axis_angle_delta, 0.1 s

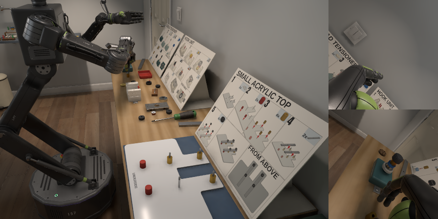R 413 168 60, 1 8 -100, 18 98 8, 27, tips 15 26 125, 24 68 125, 6 68 125, -10 41 66, -22 39 60. L 473 186 367, 44 -90 7, -90 -44 -4, 96, tips 15 12 123, 21 -106 124, 4 -106 125, -13 -107 122, -28 -104 102. Base. Camera 284 -1309 544, 21 86 -47, 97 -24 0

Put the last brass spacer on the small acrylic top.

right position: 0.0 -0.3 -1.0; gripper: 2.8; thumb: 0.0 0.0 0.0; index: 0.0 -0.1 0.0; ring: 0.0 0.0 0.0; little: 0.0 0.0 0.0
left position: 0.0 0.0 0.0
base: 0.0 0.0 0.0
